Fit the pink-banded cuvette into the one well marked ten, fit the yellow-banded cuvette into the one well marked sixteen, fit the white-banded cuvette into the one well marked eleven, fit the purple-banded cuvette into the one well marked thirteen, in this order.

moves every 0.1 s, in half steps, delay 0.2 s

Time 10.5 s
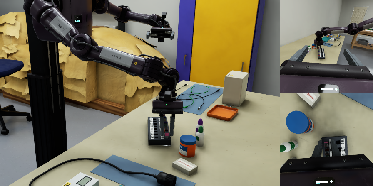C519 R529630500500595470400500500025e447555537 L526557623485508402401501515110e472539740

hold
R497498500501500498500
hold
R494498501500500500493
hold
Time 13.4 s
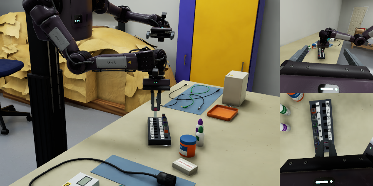C519 R519621536500595470400500501012e438574555 L526557623485508402401501515110e472539740

hold
hold
hold
hold
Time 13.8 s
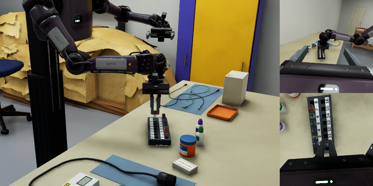C519 R519624536500595470400500501012e437574554 L526557623485508402401501515110e472539740

L496498499
R500498500
hold
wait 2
R497500498
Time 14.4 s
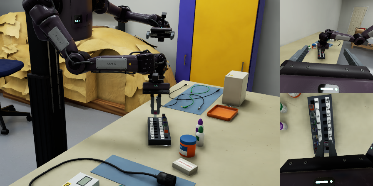C519 R520624536500595470400500501012e438574554 L526557623485508402401501515110e472539740

R497502498
R496504499
R497504500
R497504500
R497504498
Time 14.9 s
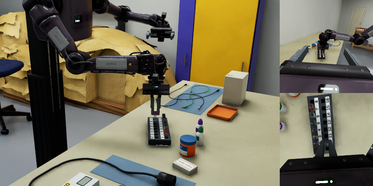C519 R520625536500595470400500501012e438574553 L526557623485508402401501515110e472539740

hold
hold
hold
R497506500
R497514500
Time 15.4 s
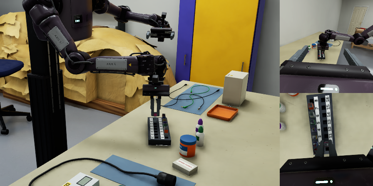C519 R520626536500595470400500501012e438574553 L526557623485508402401501515110e472539740

R498516499
R497514498
R496510499501500498500
hold
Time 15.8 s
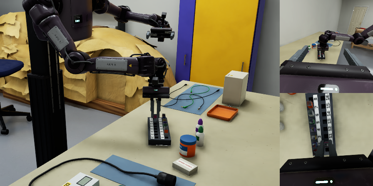C519 R520629536499595470400500501012e437573551 L526557623485508402401501515110e472539740

R497500500
hold
hold
R498500499500500500513
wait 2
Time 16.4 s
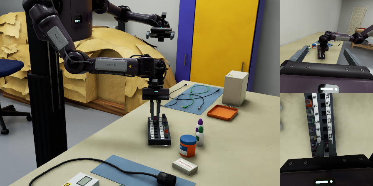C519 R519630536500595470400500501012e437573550 L526557623485508402401501515110e472539740

hold
hold
hold
hold
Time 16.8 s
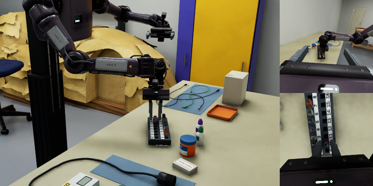C519 R520630536500595470400500501025e437573550 L526557623485508402401501515110e472539740

hold
R497484500
R498470499
R504462495
R513462490
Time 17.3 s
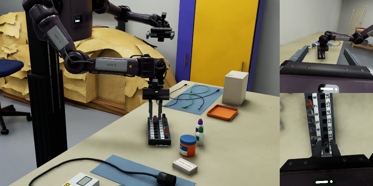C519 R520628536500595470400500501025e437573552 L526557623485508402401501515110e472539740

R530474481
R538492474
R530498475
R518500484
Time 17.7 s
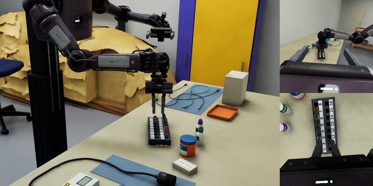C519 R525622533500595470400500501025e443567550 L526557623485508402401501515110e472539740

R508498493
hold
hold
hold
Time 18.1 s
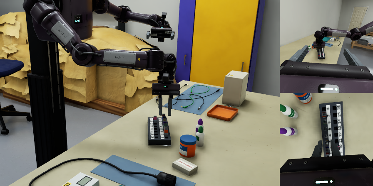C519 R529622530500595470400500501025e446564548 L526557623485508402401501515110e472539740

R496500499
hold
hold
R494500498
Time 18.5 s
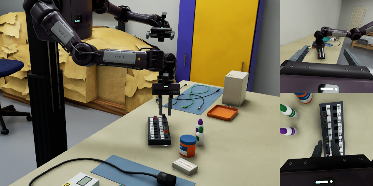C519 R529622530500595470400500501025e446564548 L526557623485508402401501515110e472539740

hold
hold
hold
R496508502
R496520502
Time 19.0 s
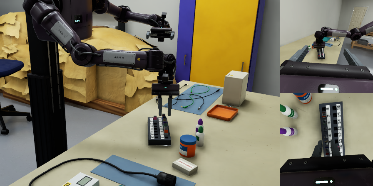C519 R529623530500595470400500501025e445564548 L526557623485508402401501515110e472539740

R496526499
R497526498
R497520500
R497512500498500499500
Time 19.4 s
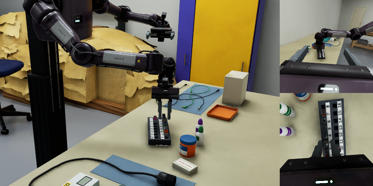C519 R529628530500595470400500501025e445564547 L526557623485508402401501515110e472539740

hold
hold
hold
hold
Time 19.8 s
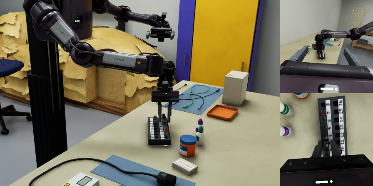C519 R529630530500595469400500501025e445564546 L526557623485508402401501515110e472539740

hold
hold
R497498500
hold
hold
R497498500500500500493
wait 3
R496498499500500500493
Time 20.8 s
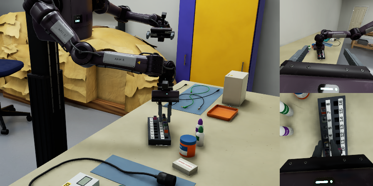C519 R529630530500595469400500501018e445564547 L526557623485508402401501515110e472539740

hold
R497498500501500498496
hold
R496498499500500500496
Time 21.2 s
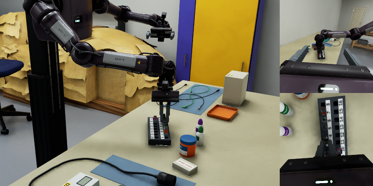C519 R529630530500595469400500501012e445564547 L526557623485508402401501515110e472539740

hold
R497498500
hold
hold
R496490499
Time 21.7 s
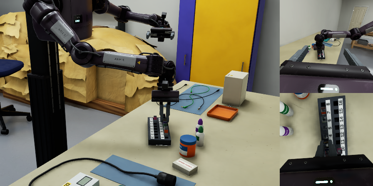C519 R529630530500595469400500501012e445564547 L526557623485508402401501515110e472539740

R496480499
R496470499
R497462500
R495454496
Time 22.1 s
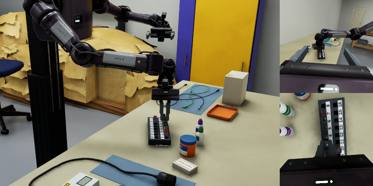C519 R529626530500595469400500501012e445564547 L526557623485508402401501515110e472539740

R493452489
R488462473
R482472455
R476484440
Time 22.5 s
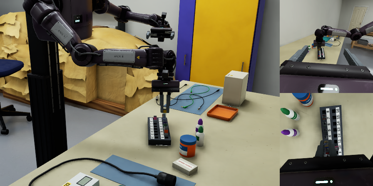C519 R528617527500595469400500501012e445564548 L526557623485508402401501515110e472539740

R473494431
R473498428497500500500
R474498429
R475506437
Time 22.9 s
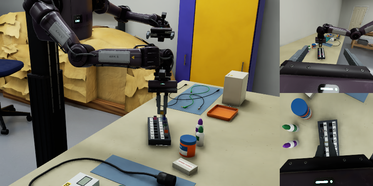C519 R523615513500595469400500501012e442564542 L526557623485508402401501515110e472539740

R478516447
R484526462
R490532480498500499500
R493526492
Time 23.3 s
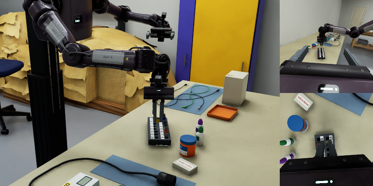C519 R520618502499595468400500501012e440562536 L526557623485508402401501515110e472539740

R496516499
R497508500
hold
hold
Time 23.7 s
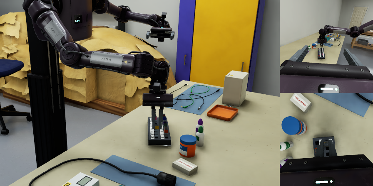C519 R519623500500595467400500501012e438562534 L526557623485508402401501515110e472539740

hold
R496500502
R496502502503500500500
R497504500
R497504500
R496504499
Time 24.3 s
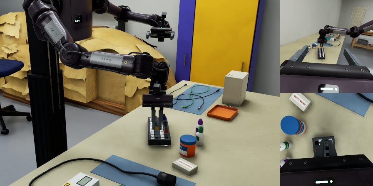C519 R519624500500595469400500501012e438562534 L526557623485508402401501515110e472539740

R496504499
hold
hold
hold
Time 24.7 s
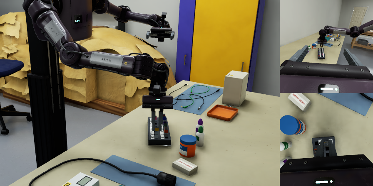C519 R519625500500595469400500501012e438562533 L526557623485508402401501515110e472539740

R497508500
R497516500
R497516500
R497514500
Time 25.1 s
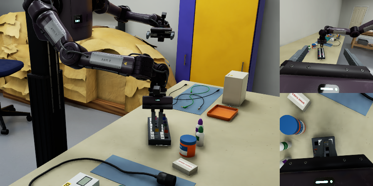C519 R519627500500595469400500501012e438562533 L526557623485508402401501515110e472539740

R497508500
R497504500
hold
hold
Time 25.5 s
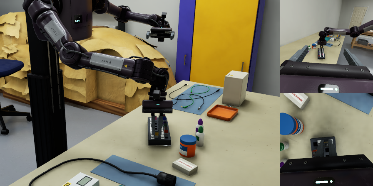C519 R519630500500595469400500501012e438562533 L526557623485508402401501515110e472539740

hold
hold
R497500500500500500513
hold
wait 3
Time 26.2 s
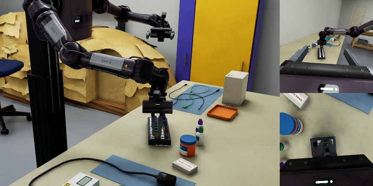C519 R519630500500595468400500501019e438562533 L526557623485508402401501515110e472539740

hold
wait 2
R496482499
R497468500
R501462506
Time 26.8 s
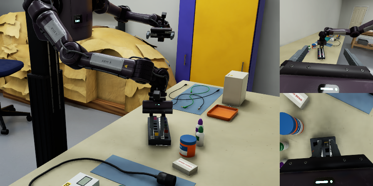C519 R519630500500595468400500501025e438562533 L526557623485508402401501515110e472539740

R506466515
R519474528503500500500
R529486541
R531496542
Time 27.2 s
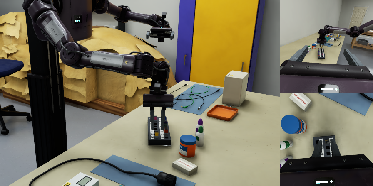C519 R520623501500595468400500501025e439562534 L526557623485508402401501515110e472539740

R526502538
R517500526
R509500515503500500500
R502498507
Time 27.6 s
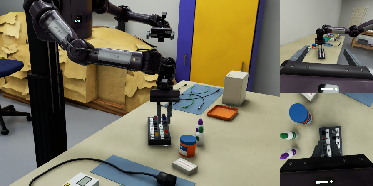C519 R527622510500595470400500501025e444559539 L526557623485508402401501515110e472539740

hold
hold
hold
R496510499
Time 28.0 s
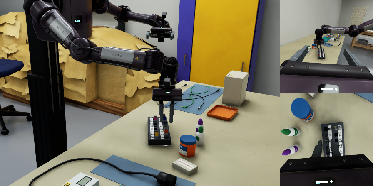C519 R529622512500596471400500501025e446558540 L526557623485508402401501515110e472539740

R496522499
R496528499
R497526500
R496520499
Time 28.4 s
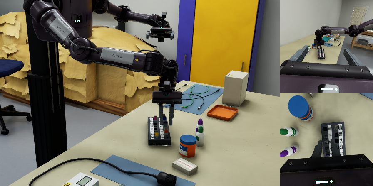C519 R529626512500596471400500501025e446558540 L526557623485508402401501515110e472539740

R496512502
hold
hold
R496498499
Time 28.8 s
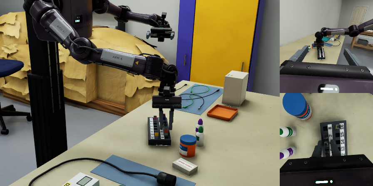C519 R529630512500596471400500501025e446558540 L526557623485508402401501515110e472539740

hold
R497500500500498500493
R497498500
hold
hold
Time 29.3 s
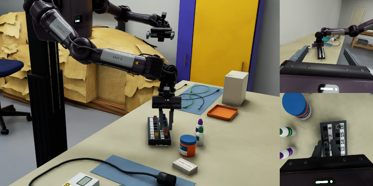C519 R529630512500596471400500500025e446558540 L526557623485508402401501515110e472539740

hold
R496498499500500500493
hold
R497500500500500500496
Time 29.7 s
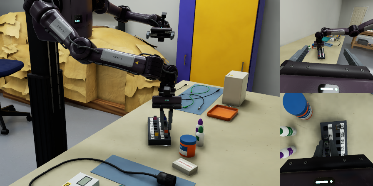C519 R529630512500596471400500500013e446558540 L526557623485508402401501515110e472539740

hold
R496500502500500500496
hold
hold
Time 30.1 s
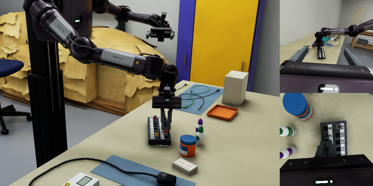C519 R529630512500595470400500500012e446558540 L526557623485508402401501515110e472539740

R496500499501500498500
hold
hold
R496492499
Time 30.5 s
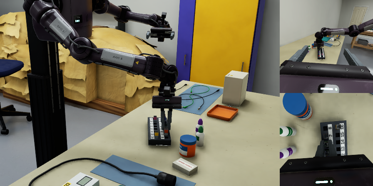C519 R529630512500596470400500500012e446558540 L526557623485508402401501515110e472539740

R496482499
R497468500
R496460502
R494452508
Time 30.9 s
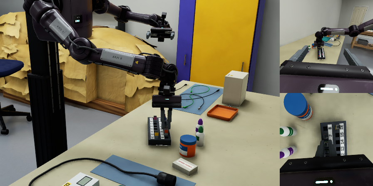C519 R529627512500596471400500500012e446559539 L526557623485508402401501515110e472539740

R489450514
R480460532
R469476552502500501500
R465492564
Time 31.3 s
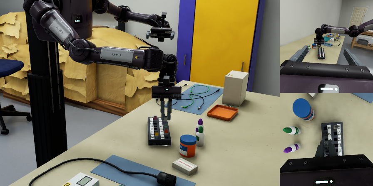C519 R528617514501596470400501500012e445561542 L526557623485508402401501515110e472538740

R465506564e480548555
R470524551e473540535
R478536531
R489532511
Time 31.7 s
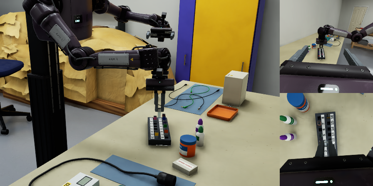C519 R521617528500596471400500500012e440572553 L526557623485508402401501515110e472539740

R496522502503500500500
R497510500
hold
hold
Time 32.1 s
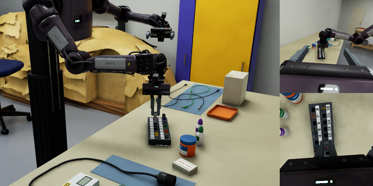C519 R520623530500596472400500500012e438573551 L526557623485508402401501515110e472539740

hold
R498500499498500499500
R497502498497500500500
R497502498
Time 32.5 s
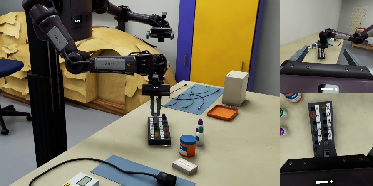C519 R519623530500596472400500500012e438573551 L526557623485508402401501515110e472539740

R497504498
R496506499
R496504499
R497502500
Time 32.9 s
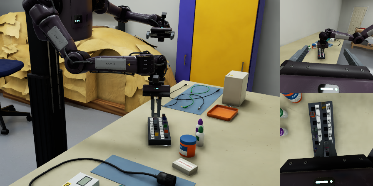C519 R520625530500596470400500500012e438573550 L526557623485508402401501515110e472539740

hold
hold
hold
R497506500
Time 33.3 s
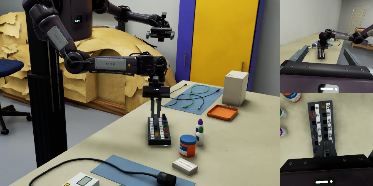C519 R520625530500596471400500500012e437573550 L526557623485508402401501515110e472539740

R496516499
R496518499
R496514499
R496508499
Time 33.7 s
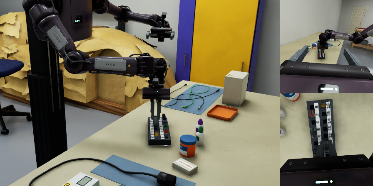C519 R519628530500596471400500500012e437572548 L526557623485508402401501515110e472539740

R497504500
hold
hold
R497500500500500500513
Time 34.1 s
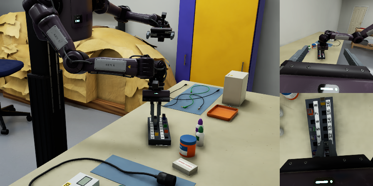C519 R519630530500596470400500500012e437572548 L526557623485508402401501515110e472539740

hold
hold
hold
hold
hold
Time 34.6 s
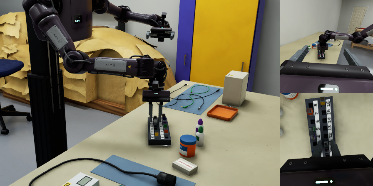C519 R519630530499596470400500500025e437572548 L526557623485508402401501515110e472539740

R496482499
R498468499
R507462495
R514464488
R529478479
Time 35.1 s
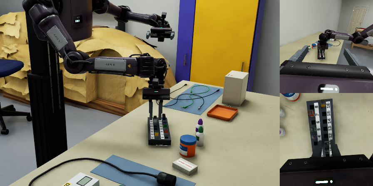C519 R520626530500596470400500500025e438572550 L526557623485508402401501515110e472539740

R538492474
R530498475
R518500484
R506498492500500497500
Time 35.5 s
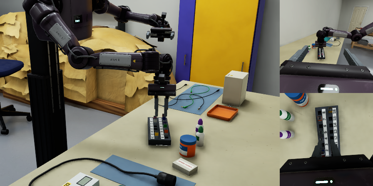C519 R527622526499596470400499501025e445564546 L526557623485508402401501515110e472539740

hold
hold
hold
R497510500
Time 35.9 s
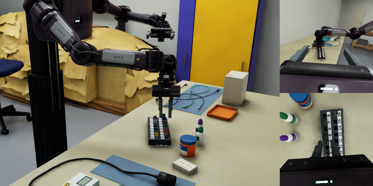C519 R529622524500595470400500501025e445563545 L526557623485508402401501515110e472539740

R496522499
R496526499
R496526499
R497520500
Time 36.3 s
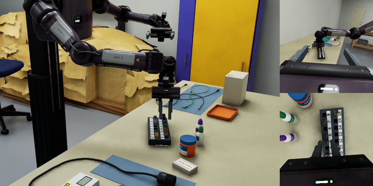C519 R529626524500595470400500501025e445563544 L526557623485508402401501515110e472539740

R497512500
hold
hold
hold
